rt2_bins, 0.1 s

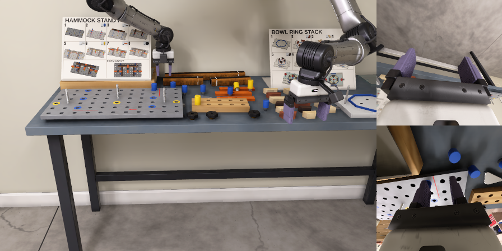R -281 -255 104, 0 0 -100, 15 99 0, 43. L 446 50 180, 0 0 -100, 0 -100 0, 94. Base. Camera 1278 -462 593, -88 18 -44, 20 98 0

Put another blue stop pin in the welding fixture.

0 123 138 125 128 128 141 138 128 128 128 128 128 128 0 128 128 128
